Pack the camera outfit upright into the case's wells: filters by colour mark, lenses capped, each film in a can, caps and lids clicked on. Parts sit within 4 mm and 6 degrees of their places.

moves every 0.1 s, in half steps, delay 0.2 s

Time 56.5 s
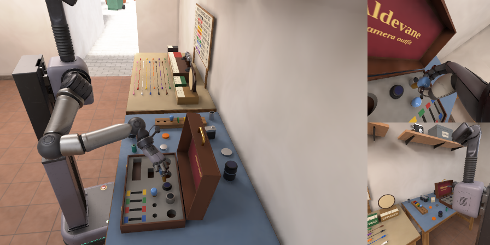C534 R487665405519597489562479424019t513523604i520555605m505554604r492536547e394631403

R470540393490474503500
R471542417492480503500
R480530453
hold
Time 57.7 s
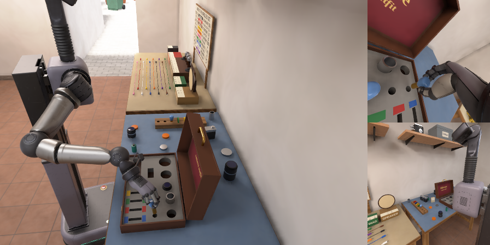C534 R480674379519597485576475440020t513522604i520555605m505554605r492536547e378632405

Rm500497499
hold
hold
R499514504498500498500t501509498
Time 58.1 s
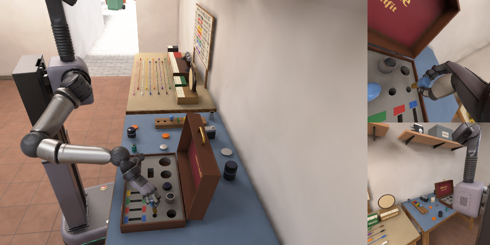C534 R481674380519597485576475440019t513522604i520555605m505554605r492536547e379631405

R499526506496500497500
R499528506
R499518504
R497508506
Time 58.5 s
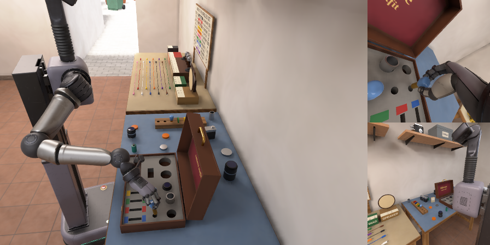C534 R481677380520597484576474440019t513523604i520555605m505554605r492536547e379632405

R495504507
R497502504505500507500
R506504499512500516500e526482487
R515514490521500525500
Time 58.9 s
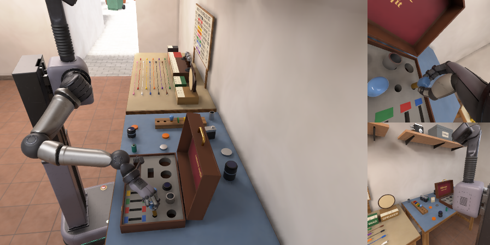C534 R480679381520596483576474440019t513523604i520555605m505554605r492536547e378633406

R520524488524500529500
R517528490519500525500
R511524495512500516500t501510498i498493499
R504516499
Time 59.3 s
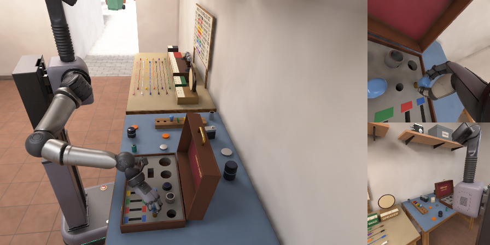C534 R482682379506600495578492438019t513523604i520555605m505554605r492536547e385629403

Ri499493498m500497499
Rt501508498i499494498m500498499
Rt501507498
hold
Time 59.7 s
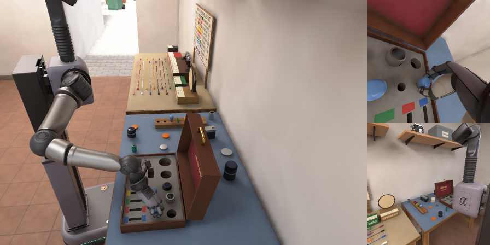C534 R483685379502600498578498438019t513523604i520555606m505554605r492536547e389627402

Rt501505499i500496499m500499500
Rt500502500i500499500
R500496502t500499500i500501500m500501500
Rt500498500i500502500m500502500
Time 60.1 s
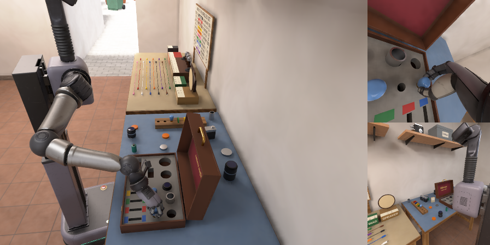C534 R483685379502600498578498438020t513522604i520555605m505554605r492536547e389627402

Rt500497500i500503500m500504500
Rt500496500i500504500m500505500
Rt500496500i500505500m500506500r500499504
Rr500498505
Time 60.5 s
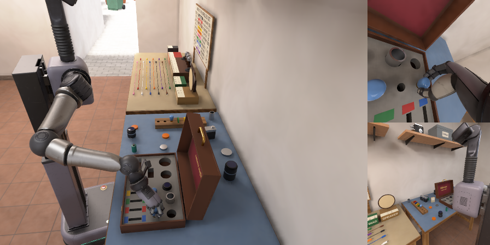C534 R483684379502600498578498438026t512519604i520558606m505557605r492536547e389627402

Rr500498506
Rr500499504
R502496502r500500503
R500488502
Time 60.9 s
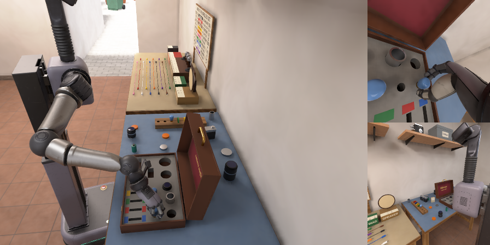C534 R483684378502600498578498438033t512516604i520562606m505562605r492534553e389627402

R500476502r500500501
R499464504
R501454510t500498500i500502500m500502500
R507454541500502502500
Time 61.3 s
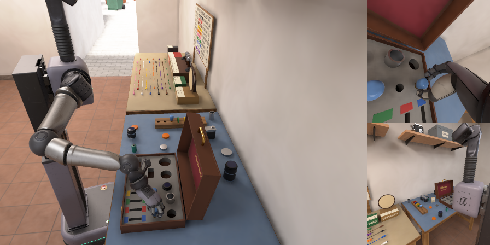C534 R483682378502600498578498438034t512516604i520562606m505562605r492534555e389627402

R510462578e508498499
R515470613500504502500m500501500e516502500
R513480631502506502500
R514484637502508500500
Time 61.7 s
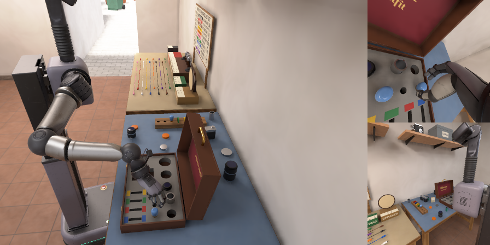C534 R484675386501600498578498437037t512514604i520564606m505564605r492534555e389626402

R512488639502508502500
R510490640502508502500
R508492640502508502500
R508496640500508502500
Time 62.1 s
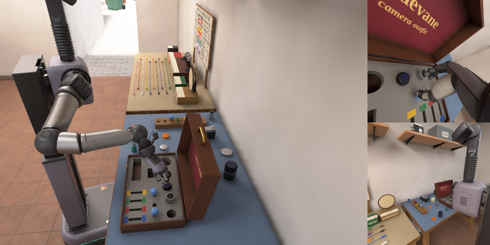C534 R486672410501600499575499434038t512514604i520564606m505565605r492534555e394625401

R508496640500508502500
R506498640502508502500
R504500640502508502500
R502500637502508502500
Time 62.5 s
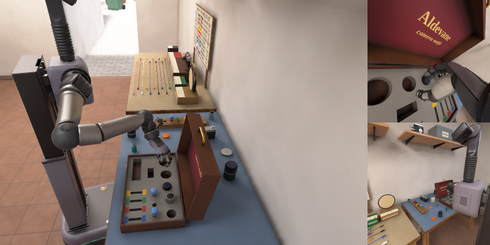C534 R487672434499600499571500430038t512514604i520564606m505565605r492534555e410619402

R502502639500508502500
R502502639500508500500
R502504639500508500500
R504502640
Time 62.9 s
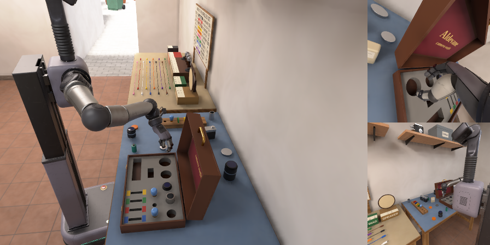C534 R487672458498600499568500427038t512514604i520564606m505565605r492534555e433606411

R504502642502506500500
R505502642502506500500e576490631
R505500642e561500631
R506500640502504500500e548506627
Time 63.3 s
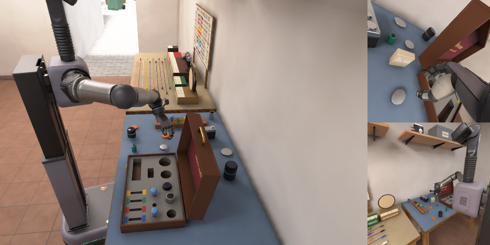C534 R488673482498600499565500424038t512514604i520564606m505565605r492534555e452596432

R506498640500504498500e536506626
R506500638500504498500e526514626
R506500640500504498500
R508500638502504498500
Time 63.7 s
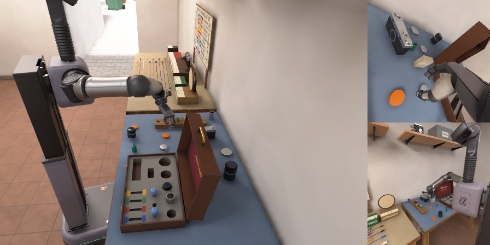C534 R489673506499600499562500422038t512514604i520564606m505565605r492534555e462596455

R508498636
R508498622503502496500
R505500601
R502500563500502498500
